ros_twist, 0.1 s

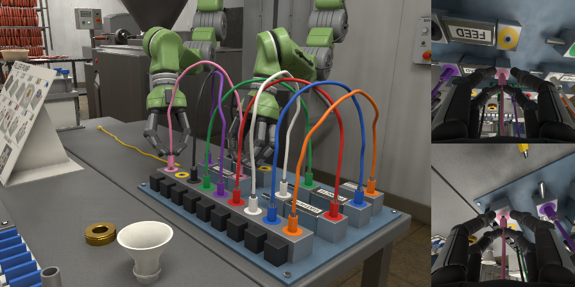R 607 -103 89, 30 19 -93, -57 82 -1, 23, tips 18 -19 147, 18 19 147, -18 10 146, -18 -9 146. L 594 79 86, 32 -14 -94, 43 90 1, 23, tips 18 20 147, 18 -19 147, -18 -11 146, -18 8 146. Base. Camera 1356 279 355, -90 -32 -29, -34 94 0

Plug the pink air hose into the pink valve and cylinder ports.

right_twist: {linear: {x: 0.000, y: 0.000, z: 0.000}, angular: {x: 0.00, y: 0.00, z: 0.00}}
right_gripper: {position: 0.023}
right_thumb: {thumb_x: 0.000, thumb_y: 0.000, thumb_z: 0.000}
right_index: {index_x: 0.000, index_y: 0.000, index_z: 0.000}
right_middle: {middle_x: 0.000, middle_y: 0.000, middle_z: 0.000}
right_ring: {ring_x: 0.000, ring_y: 0.000, ring_z: 0.000}
left_twist: {linear: {x: -0.008, y: 0.003, z: -0.045}, angular: {x: 0.00, y: 0.00, z: 0.00}}
left_gripper: {position: 0.023}
left_thumb: {thumb_x: 0.000, thumb_y: 0.000, thumb_z: 0.000}
left_index: {index_x: 0.000, index_y: 0.000, index_z: 0.000}
left_middle: {middle_x: 0.000, middle_y: 0.000, middle_z: 0.000}
left_ring: {ring_x: 0.000, ring_y: 0.000, ring_z: 0.000}
cmd_vel: {linear: {x: 0.000, y: 0.000}, angular: {z: 0.00}}
